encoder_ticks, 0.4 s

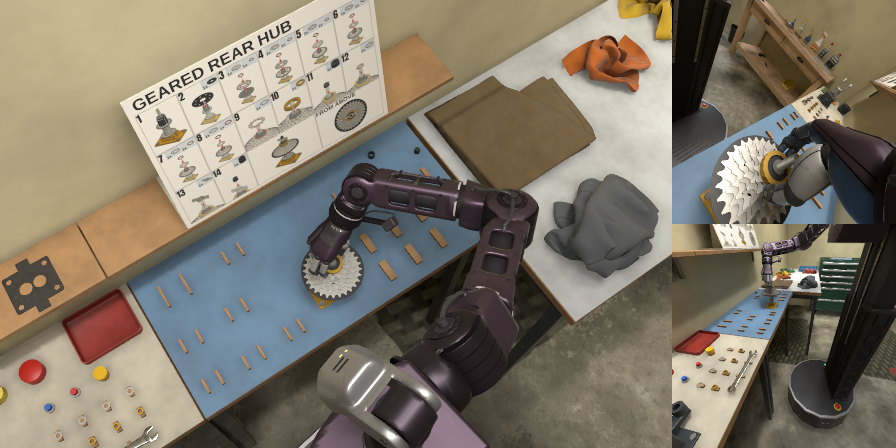R joints 35 60 -52 100 99 -67 -73, 392 -207 935, 0 1 -100, -10 100 1, 40, tips 12 13 105, 20 66 105, 5 65 105, -9 34 55, -18 33 49. Torso joints 784. Base. Camera 14 114 2256, 30 -26 -92, -67 -74 -1
2441,2732,1458,3184,3177,1280,1222,40,12,13,105,20,66,105,5,65,105,-9,34,55,-18,33,49,784,0,0,2048

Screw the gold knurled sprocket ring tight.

2421,2748,1465,3208,3159,1326,1281,22,14,30,101,19,57,104,5,56,103,-9,34,54,-18,33,49,785,0,0,2048
